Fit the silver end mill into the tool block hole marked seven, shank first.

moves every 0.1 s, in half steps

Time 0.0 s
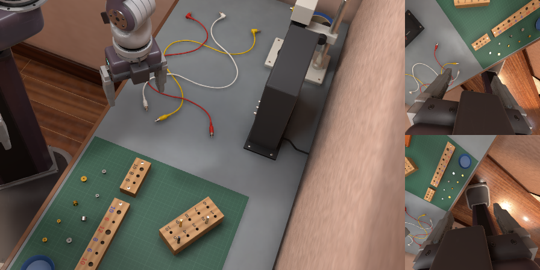C558 R418681354500600500407500462094e378570376 L483694398500600500407500462094e460572412

R496498502 L496498502500500500489
L507504489
L524516471500500500478
L540528448
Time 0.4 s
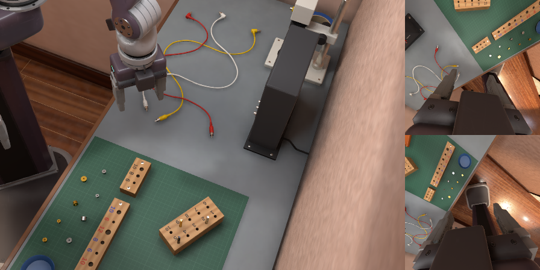C558 R417681354500600500407500462094e378570376 L487696394500600500407500462072e462574410

L554538432500500500489
L563544423
L566546421498500498489
L563546423498500498500
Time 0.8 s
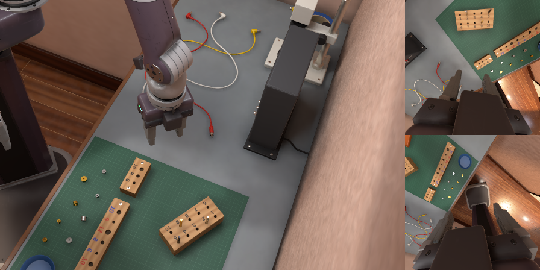C558 R418681354500600500407500462094e378570376 L500705378500600500407500462050e471586399

L561546423498500498489
L561548425
L561552425498500498489
L561558427
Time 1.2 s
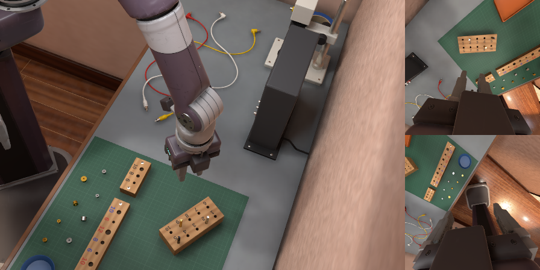C558 R418681354500600500407500462094e378570376 L514716362500600501407500462028e479602390

L559564428498500498489
L547566441
L533562458
L521552474
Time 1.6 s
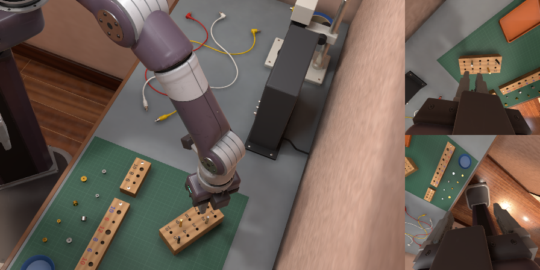C558 R418681354500600500407500462094e378570376 L523730351499600501407500462017e483623384

L509540489
L500526496
L498512500
L498504502
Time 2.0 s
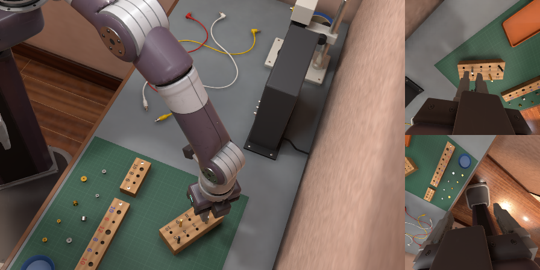C558 R418681354500600500407500462094e378570376 L524735350500600500407500462017e484631383

L498500502
L498500500
hold
hold
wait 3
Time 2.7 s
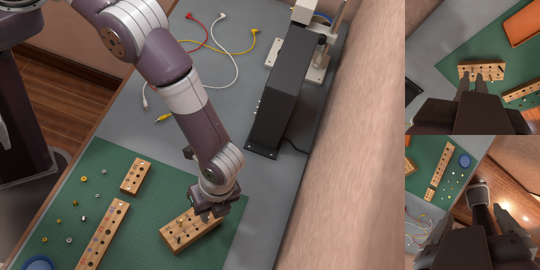C558 R418681354500600500407500462094e378570376 L524735350500600500407500462017e484632383

L496494504
hold
hold
hold
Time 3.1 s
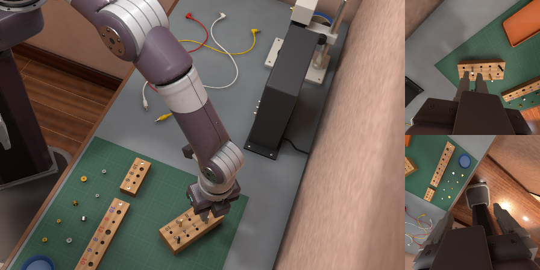C558 R418681354500600500407500462094e378570376 L524735350500600500407500462017e484631383

L498508502
L498518502
L498528502
L498532500
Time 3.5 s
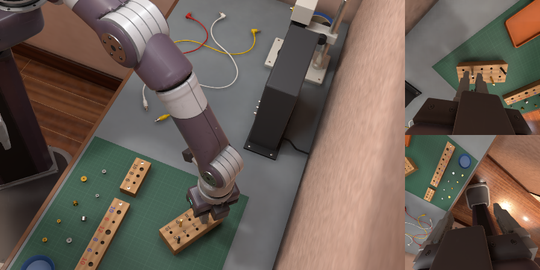C558 R418681354500600500407500462094e378570376 L524739350500600500407500462017e484635383

L496528500
L496520502
L498510502
L498504502
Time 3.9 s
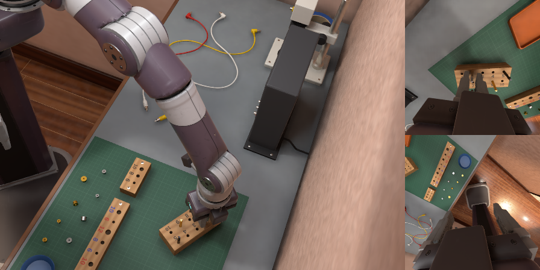C558 R418681354500600500407500462094e378570376 L524744350500600500407500462017e484640383

hold
hold
L498498502500500500494
hold
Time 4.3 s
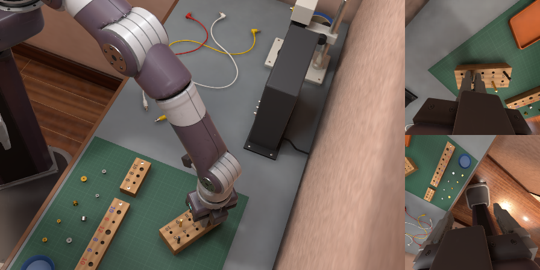C558 R418681354500600500407500462094e378570376 L524744350500600500407500462011e484640383

hold
hold
L496498502498500500489
hold
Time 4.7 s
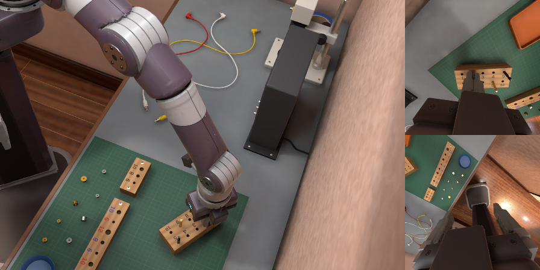C558 R418681354500600500407500462094e378570376 L524744350500600499407500462005e484640383

L496498502500500500500
hold
hold
hold
L496490502
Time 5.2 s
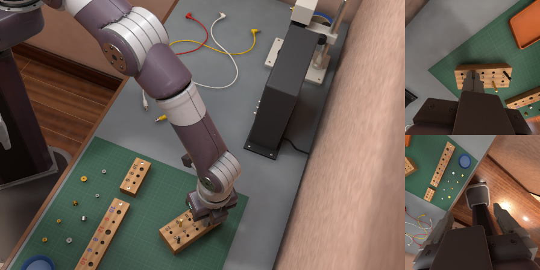C558 R418681354500600500407500462094e378570376 L524744350500600500407500462005e484640383

L496482502
L498470500
L498464502
L493458507
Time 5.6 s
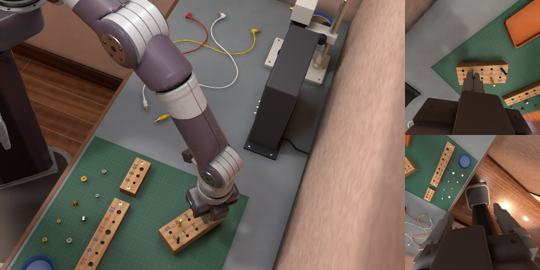C558 R418681354500600500407500462094e378570376 L524738350500600499407500462005e484635383

L488460517
L481474524
L479492528
L481506522
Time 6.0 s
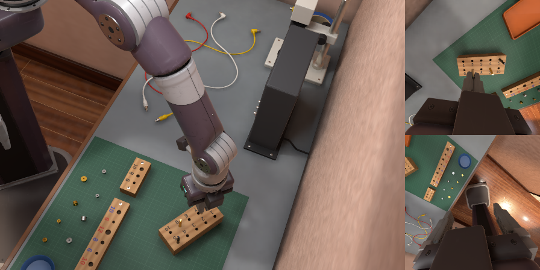C558 R418681354500600500407500462094e378570376 L520735355500600499407500462005e484626385

L488512513
L493512505
L498508504
L498502502
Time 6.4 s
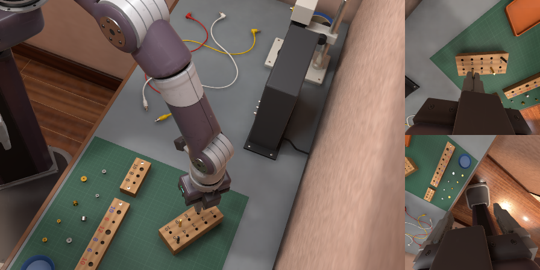C558 R418681354500600500407500462094e378570376 L520737356500600500407500462005e484627385

hold
hold
L498498502
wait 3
L496498500
L496500500
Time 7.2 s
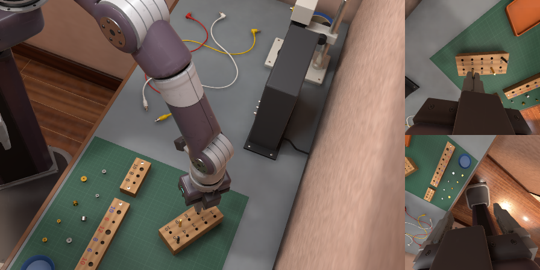C558 R418681354500600500407500462094e378570376 L520737356500600500407500462005e484628385

L496502500
L498502502
L498502502
hold
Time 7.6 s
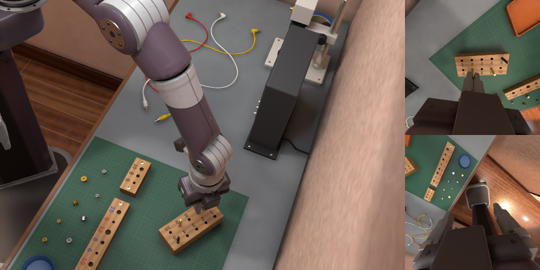C558 R418681354500600500407500462094e378570376 L520738356500600500407500462005e484629385

L498500502
hold
L498500502
hold
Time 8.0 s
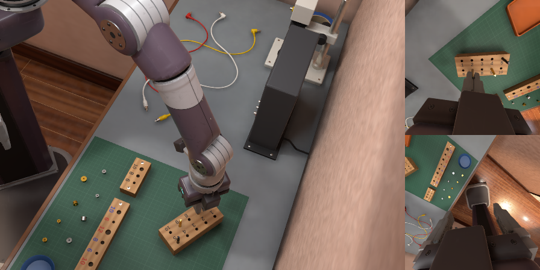C558 R418681354500600500407500462094e378570376 L520739356500600500407500462005e484629385

L496500500
L496500500
L498502502
L498502502
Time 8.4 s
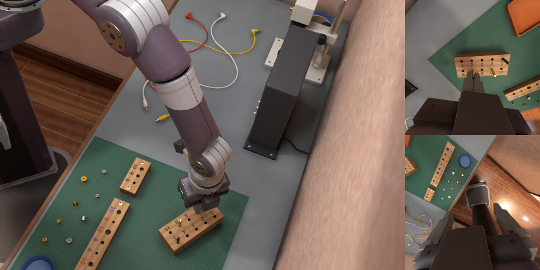C558 R418681354500600500407500462094e378570376 L520740356500600500407500462005e484630385

L498504502
L498508502
L498510502
L498510502
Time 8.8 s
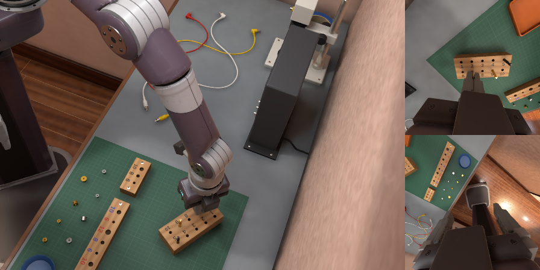C558 R418681354500600500407500462094e378570376 L520742356500600500407500462005e484632385

L498508502
L496506502
L496506502
L498506502
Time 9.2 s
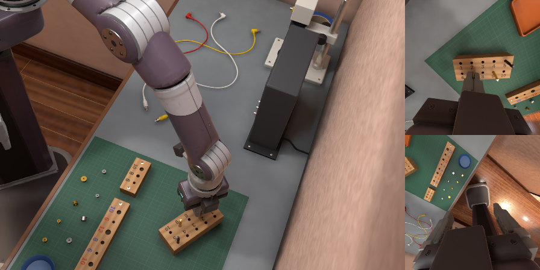C558 R418681354500600500407500462094e378570376 L520744356500600500407500462005e484633384

hold
L498500500
hold
hold
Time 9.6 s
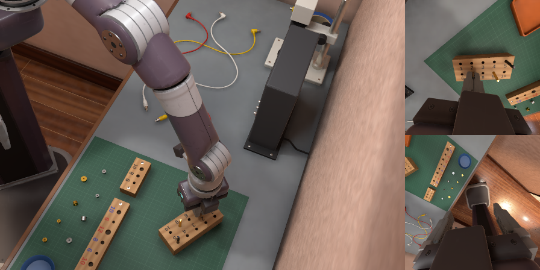C558 R417681354500600500407500462094e378570376 L520744356500600500407500462005e484634384

L498500502500500500512
L498496502
L498484502
L498466500
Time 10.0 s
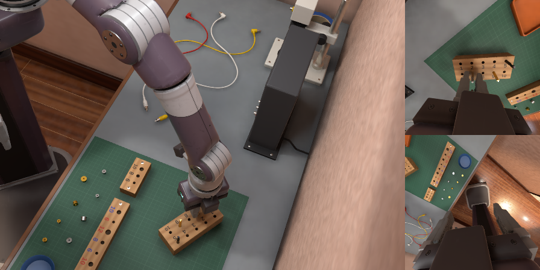C558 R418681354500600500407500462094e378570376 L520743356500600500407500462017e484633384

L496444500
L496428502500500500523
L498418502
L498420502500500500515
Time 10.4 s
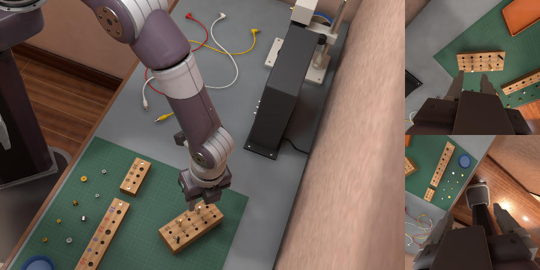C558 R417681354500600500407500462094e378570376 L519730356500600500407500462040e483621385

L498432500
L498448500
L498470502
hold
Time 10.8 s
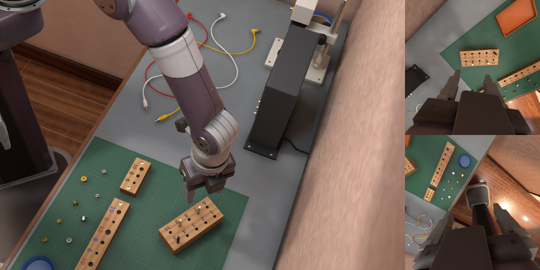C558 R418681354500600500407500462094e378570376 L520719356501600499407500462055e482612387

hold
hold
hold
hold
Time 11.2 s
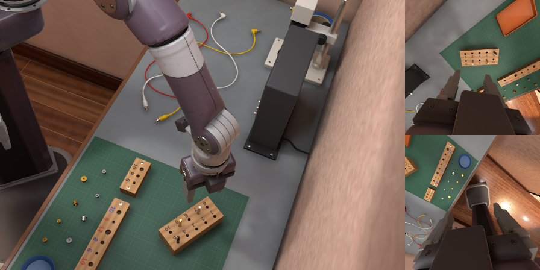C558 R418681354500600500407500462094e378570376 L520719356500600500407500462055e482612387

hold
hold
hold
hold
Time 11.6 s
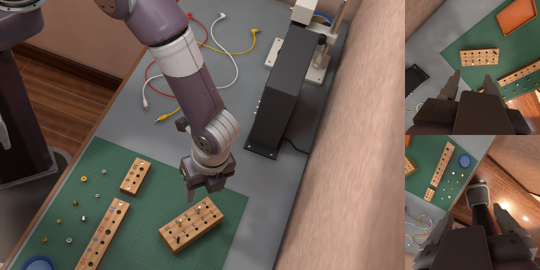C558 R418681354500600500407500462094e378570376 L520719356500600500407500462055e482612387

done
